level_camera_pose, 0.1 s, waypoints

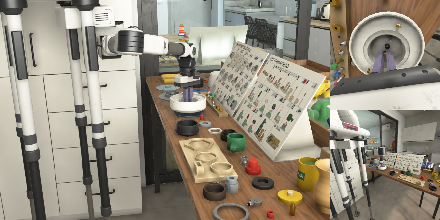R 86 479 1670, 0 100 0, -79 0 -61, 10. Base. Camera 527, -1 29 96, 100 3 0
R521620668500600500421500439010 B500500500

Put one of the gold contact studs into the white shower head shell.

R521620668501600501421501439019
